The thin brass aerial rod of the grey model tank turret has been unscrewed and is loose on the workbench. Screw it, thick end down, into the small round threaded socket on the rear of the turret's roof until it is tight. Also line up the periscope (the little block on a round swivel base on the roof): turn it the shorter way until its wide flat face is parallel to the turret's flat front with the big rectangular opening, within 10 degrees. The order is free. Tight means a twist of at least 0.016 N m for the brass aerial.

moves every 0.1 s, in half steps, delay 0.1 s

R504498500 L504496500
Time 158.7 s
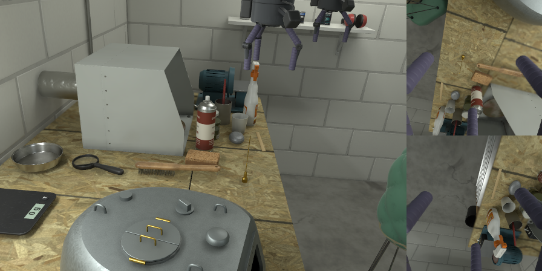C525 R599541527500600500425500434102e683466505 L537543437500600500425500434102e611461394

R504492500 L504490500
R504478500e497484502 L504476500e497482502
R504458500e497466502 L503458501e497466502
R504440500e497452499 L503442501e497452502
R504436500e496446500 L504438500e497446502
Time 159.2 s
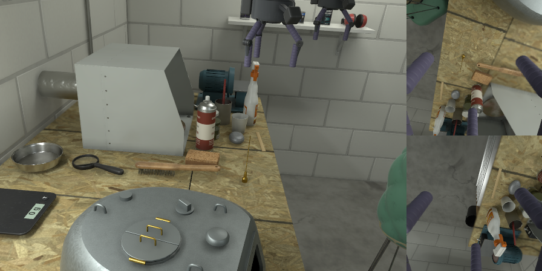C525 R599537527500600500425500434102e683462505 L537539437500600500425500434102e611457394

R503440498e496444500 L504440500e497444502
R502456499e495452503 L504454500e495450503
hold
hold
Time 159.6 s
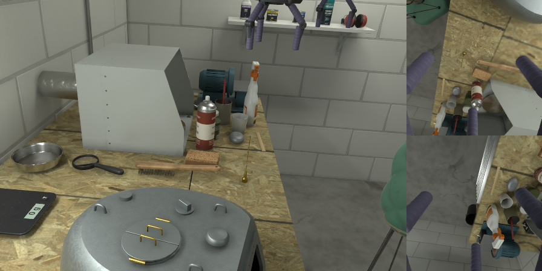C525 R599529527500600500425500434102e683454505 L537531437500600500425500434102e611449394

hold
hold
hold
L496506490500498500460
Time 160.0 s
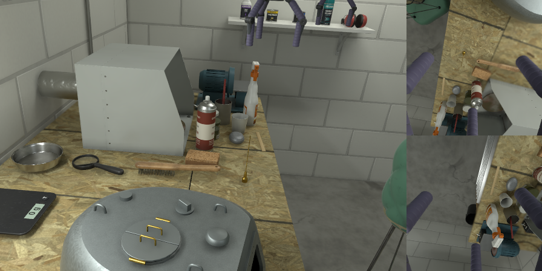C525 R598529527500600500425500434102e683453505 L537530437500600500425500434102e611448394

L487522482500494500460
R504496500 L470546467500490500460
L457566454500484500500
L444584441501478502500
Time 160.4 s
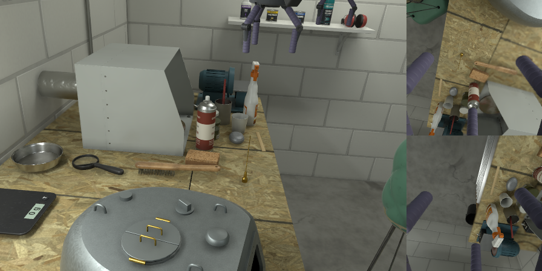C525 R599529527500600500425500434102e683453505 L533536433501600500428501431097e607449395

L439594432499474503460
L435600427499470503460
L433602427498466501477
L433604427498464501500
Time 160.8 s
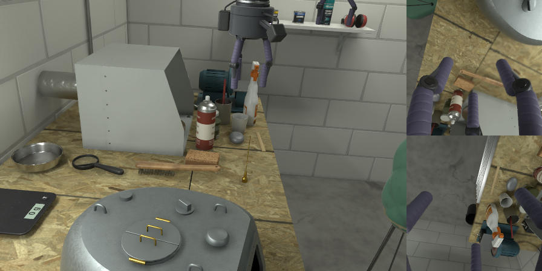C525 R599529527500600500425500434102e683453505 L522552423501600501439501421049e598454396

L433606427498462501500
L432604425499462503500
L432604425499464503500
L433604427499466503500
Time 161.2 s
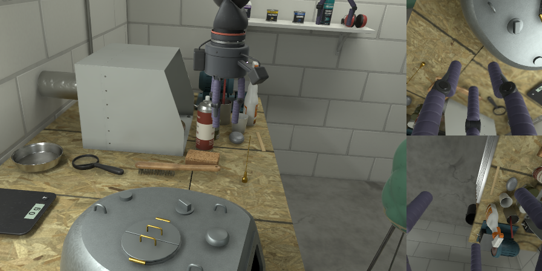C525 R599529527500600500425500434102e683453505 L511568411501600501456501410039e585463396

L434606428498468501500
L437602433498470501500
L443594439498474501500
L456574452499480503500
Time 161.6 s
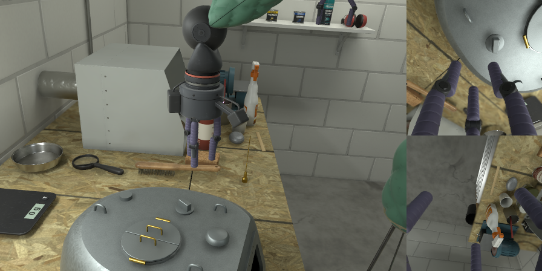C525 R598529527500600500425500434102e683453505 L501585401501600500471501404039e573475394

L470554464499486503500
L484530479
hold
hold
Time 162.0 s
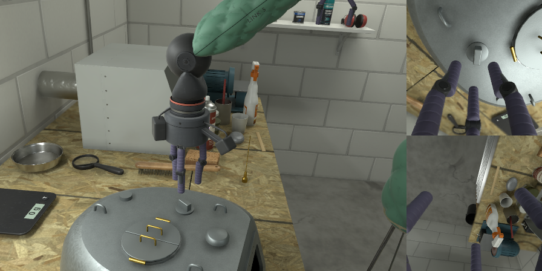C525 R599529527500600500425500434102e683453505 L497592396500600500477500403039e569481392

hold
hold
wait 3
L506492501
hold
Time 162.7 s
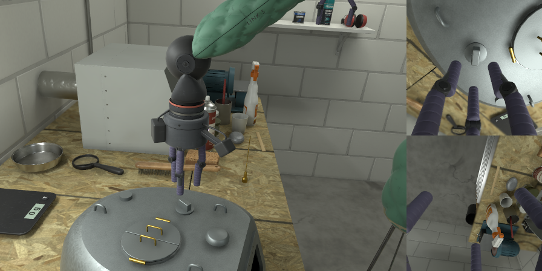C525 R599529527500600500425500434102e683453505 L496592396500600500477500403039e569481392

hold
hold
hold
L503512498500502500500
L502528496500506500500
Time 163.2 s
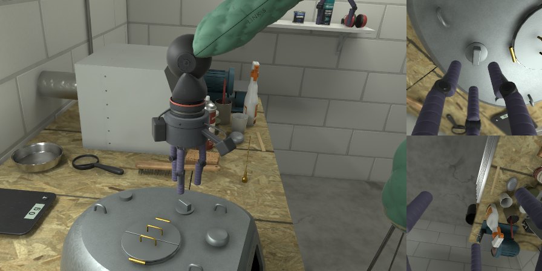C525 R599529527500600500425500434102e683453505 L497592396500600500477500403039e569481392

L502546496500508500500
L501554497500510500500
L501550497
L503540498
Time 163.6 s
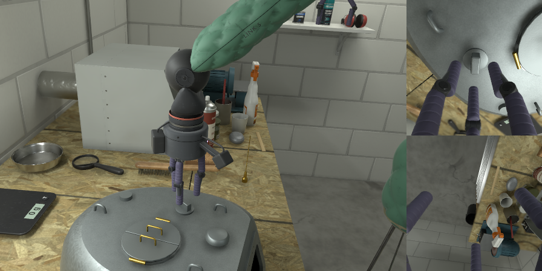C525 R599529527500600500425500434102e683453505 L496600396500600500473500404039e566486392

L503522498
hold
hold
hold
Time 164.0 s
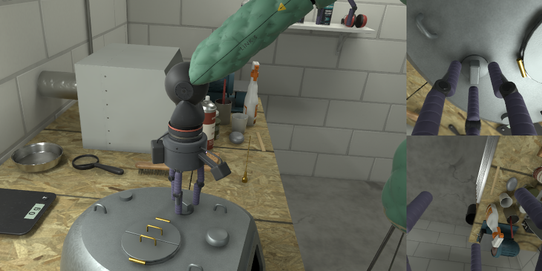C525 R599529527500600500425500434102e683453505 L496603396500600500472500404039e565488392

hold
L503498501500500500460
hold
hold
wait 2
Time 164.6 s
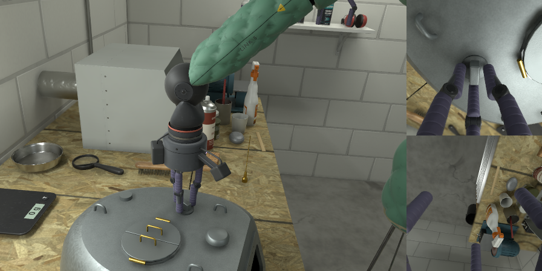C525 R599529527500600500425500434102e683453505 L496604396500600500472500404016e565488392

L504494500500502500500
L504494500500510500500
L504496500500520500500
L506496501500534500500
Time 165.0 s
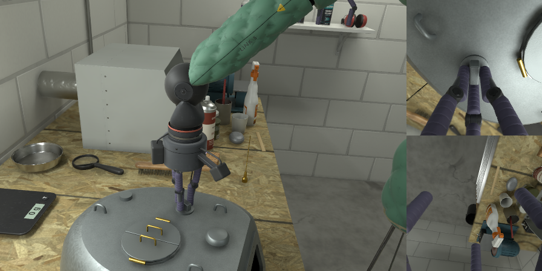C525 R599529527500600500425500434102e683453505 L496604396500600500468500405015e565488392

L506496501500544500500
L506496501500550500500
L507496500500552500500
L507496500500552500500
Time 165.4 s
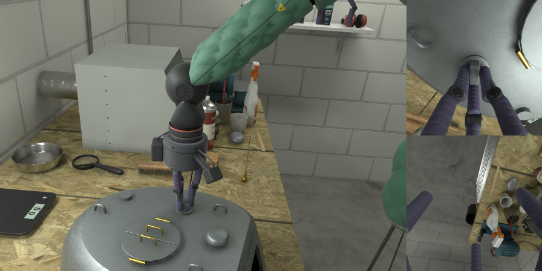C525 R599529527500600500425500434102e683453505 L497604396500600500446500416015e565487392

L507496500500554500500
L507496500500554500500
L507496500500554500500
L507496500500554500500
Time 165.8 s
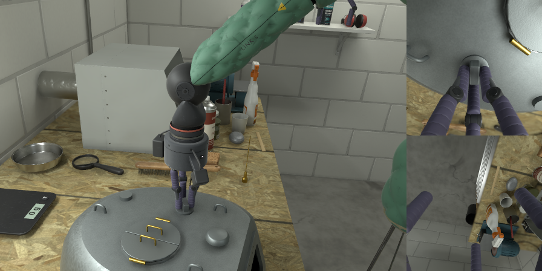C525 R599529527500600500425500434102e683453505 L497604396500600500424500435015e565487392

L507496500500554500500
L506496499500554500500
L506496499500552500500
L506496499500546500500
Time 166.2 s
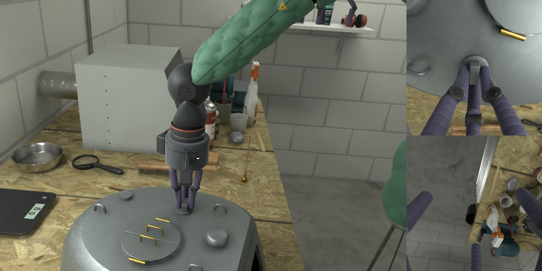C525 R599529527500600500425500434102e683453505 L497604396500600500409500459015e565487392

L506496499500540500500
hold
L504496500500514500500
hold
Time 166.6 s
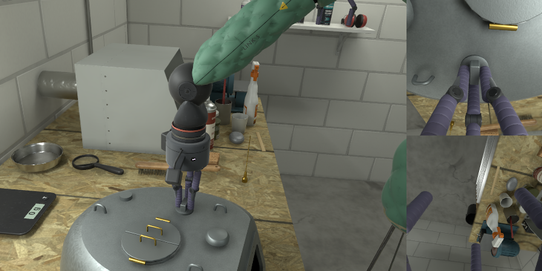C525 R599529527500600500425500434102e683453505 L498604396500600500403500475015e566487392

hold
hold
L504496500500500500514
hold
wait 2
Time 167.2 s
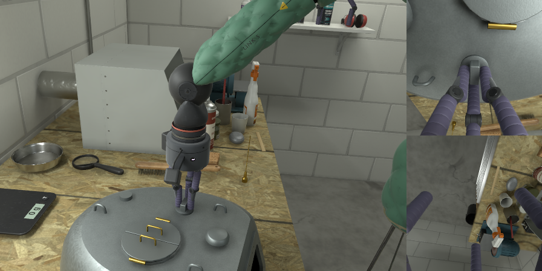C525 R599529527500600500425500434102e683453505 L498604396500600500403500476017e566487392

L502494499
hold
hold
hold
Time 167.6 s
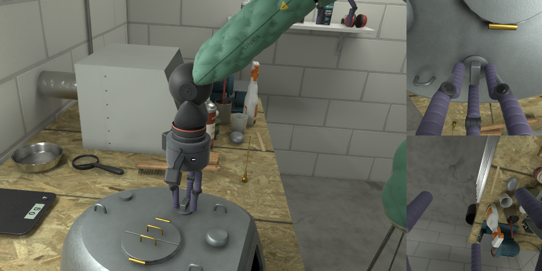C525 R599529527500600500425500434102e683453505 L498604396500600500403500476029e566487392

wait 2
L504494500
L504480500
L506462501
L512438516
L524422535
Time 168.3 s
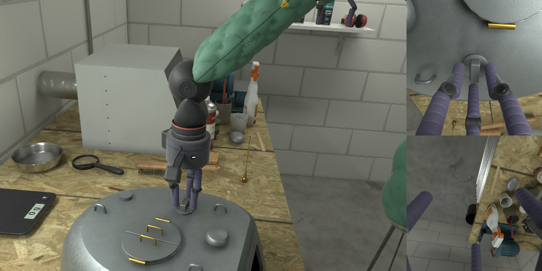C525 R598529527500600500425500434102e683453505 L498601396500600500403500476029e567484392

L541434566500488500500
L557454594500476500500
L569478615500462500500
L573490624500454500500
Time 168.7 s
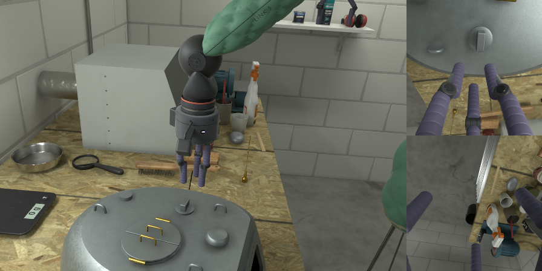C525 R599529527500600500425500434102e683453505 L504592406500600500405500469029e573476396

L575496628500450500500
L575498628502448499500
L577496626502446499500
L578498628502446499500
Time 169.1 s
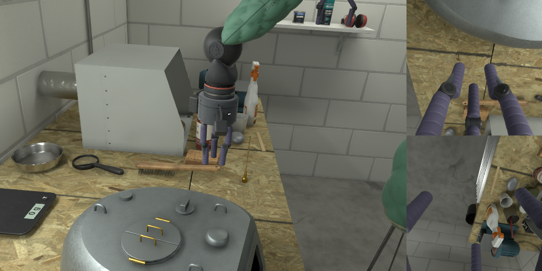C525 R599529527500600500425500434102e683453505 L515591426500600499416499445029e577472403

L577498626500446500500
L578498628500446500500
L577498626500446500500
L577498626501446502500
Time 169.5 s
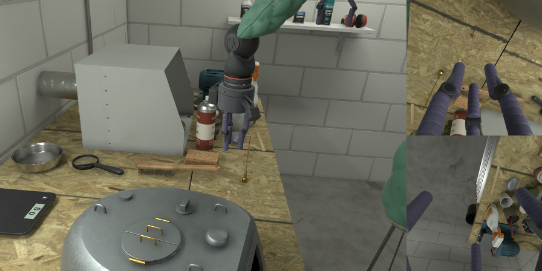C525 R599529527500600500425500434102e683453505 L526592446500600499436499424029e579470411

L577500626502446499500
L577500626502446499500
L572508618502446499500
L564518606500448500500
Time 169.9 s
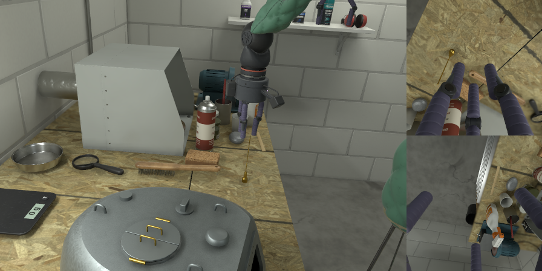C525 R599529527500600500425500434102e683453505 L537592466500600499460499408029e581471421

L548526576501448502500
L531530549501450502500
L518524524503462501500
hold
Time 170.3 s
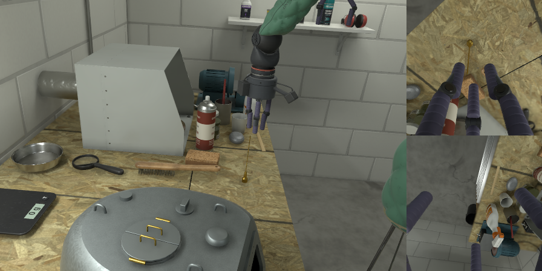C525 R599529527500600500425500434102e683453505 L545596478500600499486499401029e581474427

hold
hold
hold
hold
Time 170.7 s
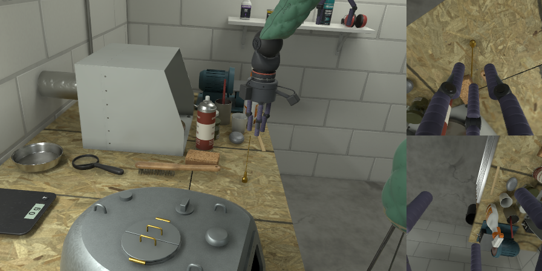C525 R599529527500600500425500434102e683453505 L545598479500600500493500400029e580475428

L493506507500488500496
L485518514500476500500
L483546515500466500500
L490574511500462500500
L496592505498460501500
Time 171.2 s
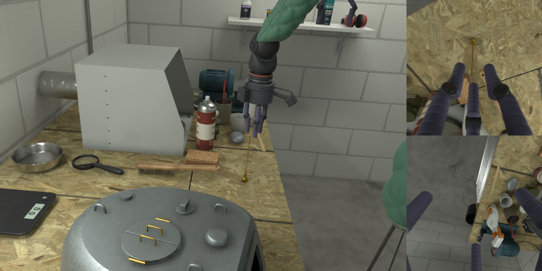C525 R599529527500600500425500434102e683453505 L543602480500600500505500400025e577480431

L501594502500460500500
L503578501500460500500
L502560499501462502500
L503534498501472502500
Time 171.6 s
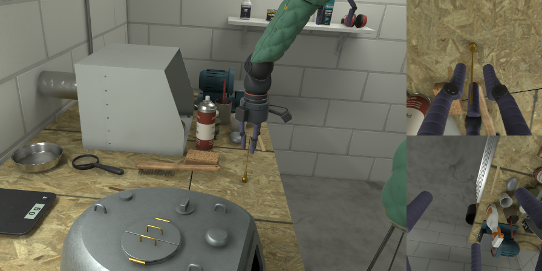C525 R599529527500600500425500434102e683453505 L542616481501600500526499404025e573489434

L502516499
hold
hold
hold
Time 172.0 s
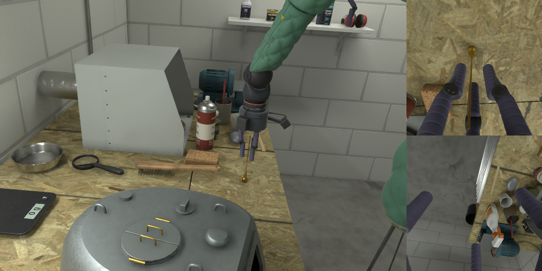C525 R599529527500600500425500434102e683453505 L542620481500600500535500407025e573491435

hold
L504496500498500501474
hold
hold
L503496501500500500500
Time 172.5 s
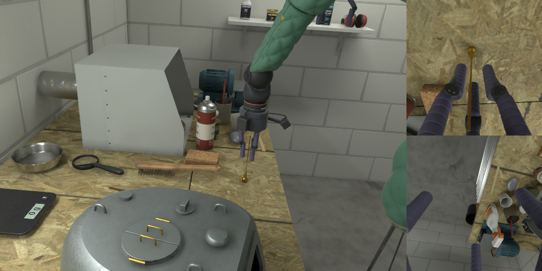C525 R599529527500600500425500434102e683453505 L542620481500600500536499407012e573491435

hold
hold
hold
hold
L502482499
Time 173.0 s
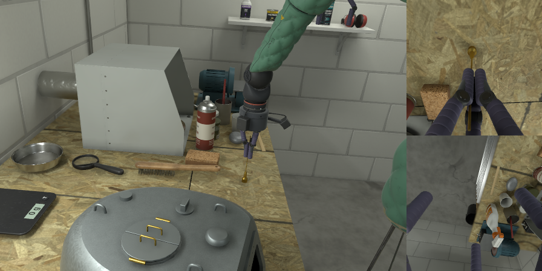C525 R599529527500600500425500434102e683453505 L542620481500600500536500407003e573491435

L501466497500498500500
L497442495500488500500
L495420492500476500500e513448480
L488400484500464500500
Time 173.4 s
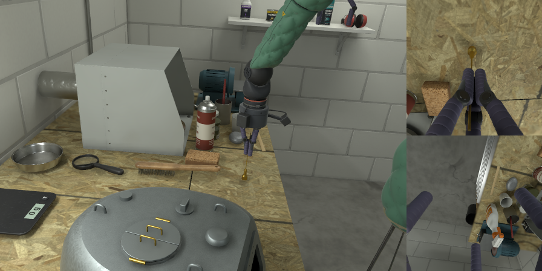C525 R599529527500600500425500434102e683453505 L542615480500600500538500408003e574486433

L482386478500454500500
L476380470500450500500
L472378466500448500500
L469376463499448498500
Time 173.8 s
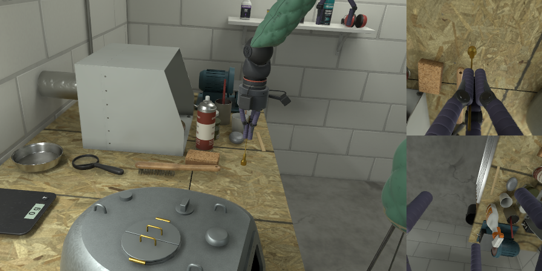C525 R599529527500600500425500434102e683453505 L538598477500600500559500419003e579475426

L467378462499446498500
L458384456499446498500
L451394448500446500500
L441410436498448501500
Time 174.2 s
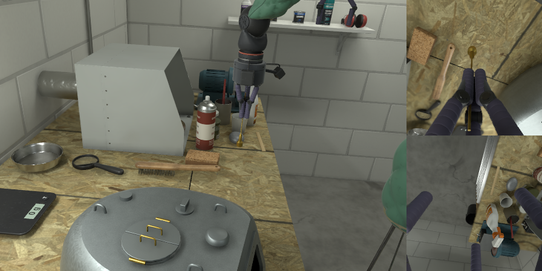C525 R599529527500600500425500434102e683453505 L532580471501600500579499439003e583468419

L430428426498448501500
L424450416498448501500
L416468411500446500500
L414484408500446500500
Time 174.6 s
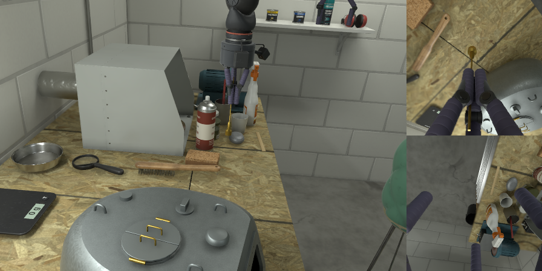C525 R599529527500600500425500434102e683453505 L521570459501600500593499464003e583467413

L413490406500446500500
L413496406498446501500
L413496406498448501500
L413496406498448501500
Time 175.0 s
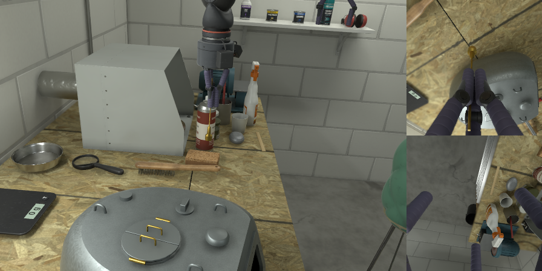C525 R599529527500600500425500434102e683453505 L507569445501600500600499493003e577471410

L413496406498448501500
L413496406499446503500
L413496406499446503500
L414496405499446503500
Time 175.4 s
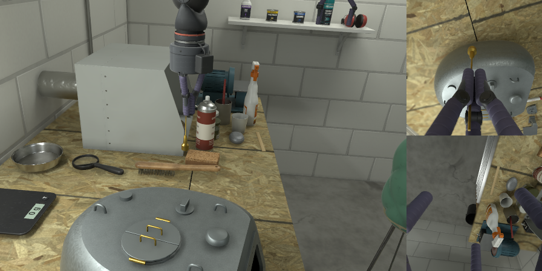C525 R599529527500600500425500434102e683453505 L493569431501600500598499521003e570478407

L414496405498448501500
L414500405498448501500
L415506409498448501500
L425516417498446501500
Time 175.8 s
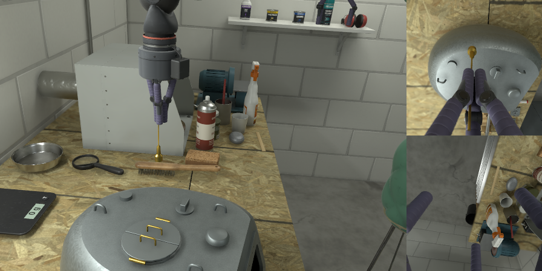C525 R599529527500600500425500434102e683453505 L479569416501600500588499548003e562489404

L437524429498446501500
L455528448499446503500
L472526466501450502500
L487516480501464502500
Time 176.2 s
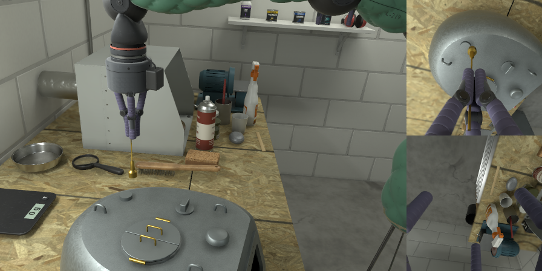C525 R598529527500600500425500434102e683453505 L468573405501600500570499571003e555502403

hold
hold
L503498498
hold
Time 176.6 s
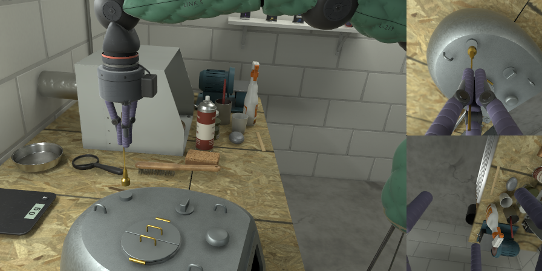C525 R599529527500600500425500434102e683453505 L466575404501600501561499579003e554504402

hold
hold
hold
L504502500
L504508500
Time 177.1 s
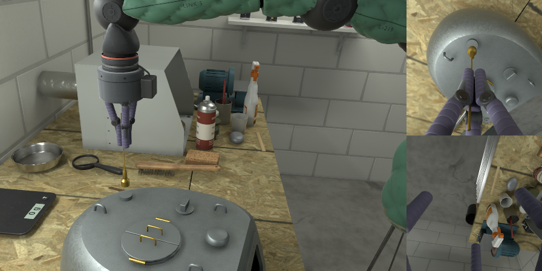C525 R599529527500600500425500434102e683453505 L466575403501600501561499579003e554505402

L504516500
L504520500
L506520501
L506516501
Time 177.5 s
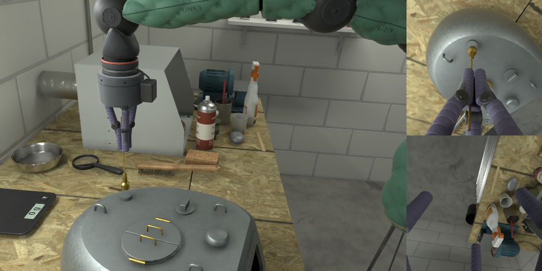C525 R599529527500600500425500434102e683453505 L466578403501600501561499579003e553506402

L504512500
L504508500
hold
L504502500
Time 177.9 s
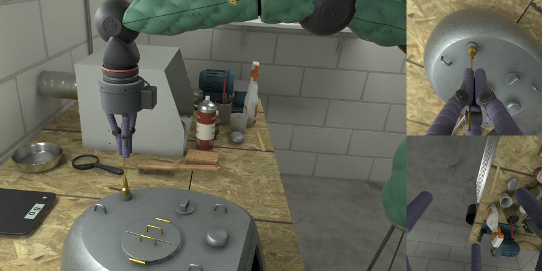C525 R599529527500600500425500434102e683453505 L466581404501600501561499579003e553507402

hold
L504500502498500501500
hold
hold
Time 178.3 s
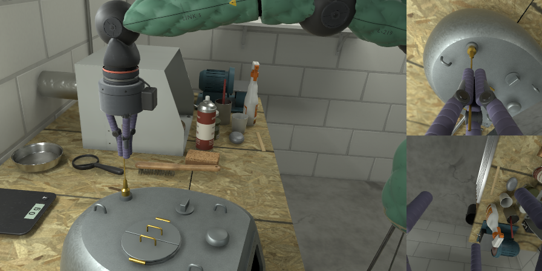C525 R599529527500600500425500434102e683453505 L466581404500600500561499579003e553507402

hold
hold
L504498500500524500500
L506498499500554500500
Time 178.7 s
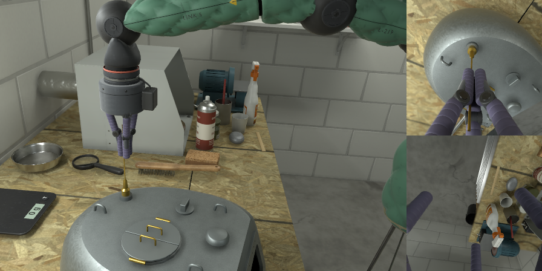C525 R599529527500600500425500434102e683453505 L466581404500600500561500579003e553507402

L506500499500588500500
L508500497500614500500
L507500496500632500500
L507500496500640500500
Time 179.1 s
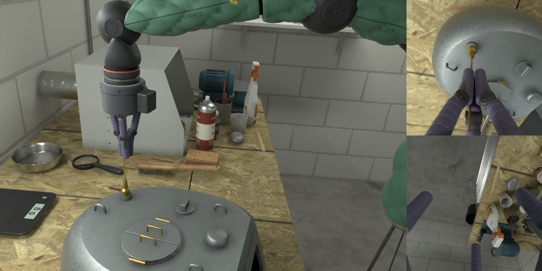C525 R599529527500600500425500434102e683453505 L467581403500600500590500544003e554506402

L504500495500642500500
L504500495500644500500
L502500496500644500500
L502500496500644500500
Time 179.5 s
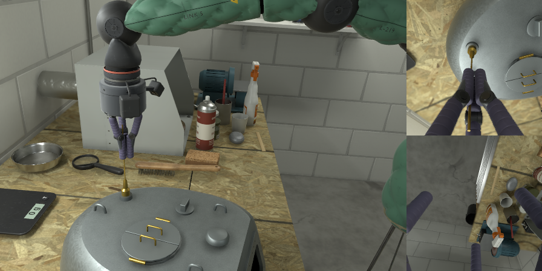C525 R599529527500600500425500434102e683453505 L467581402500600500596500471003e554505401

L501500497500644500500
L499500498500644500500
L499500498500644500500
L497500499500644500500
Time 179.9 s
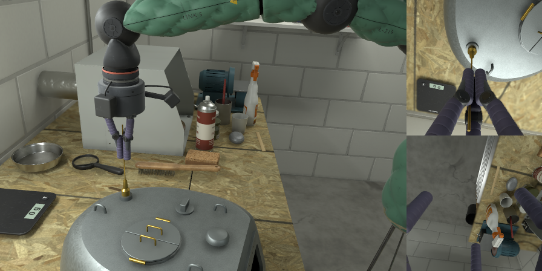C525 R599529527500600500425500434102e683453505 L466581402500600500549500413003e553506401

L498500501500644500500
L498500501500644500500
L499500503500644500500
L499500503500644500500
